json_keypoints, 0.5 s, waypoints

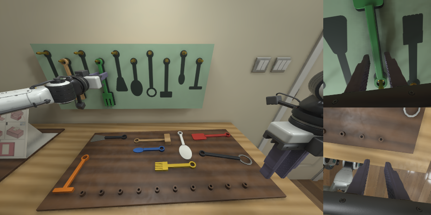R 352 -330 179, 0 0 -100, 2 -100 0, 34. L 748 308 387, 100 0 3, 0 100 0, 34. Base. Head -1 27. Camera 162 -1 491, 89 -1 -45, -1 -100 0
{"right": {"points": [351.8, -329.5, 299.3, 351.6, -302.7, 179.2, 352.7, -356.9, 179.4]}, "left": {"points": [628.5, 308.5, 384.1, 748.5, 335.2, 387.2, 748.4, 281.5, 387.3]}, "base": [0.0, 0.0, 0.000], "head": [-0.012, 0.471]}

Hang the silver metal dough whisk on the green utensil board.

{"right": {"points": [369.2, -320.9, 301.0, 371.0, -295.7, 180.6, 368.0, -349.8, 181.5]}, "left": {"points": [600.1, 308.9, 383.7, 720.2, 335.4, 385.3, 720.0, 281.7, 385.3]}}
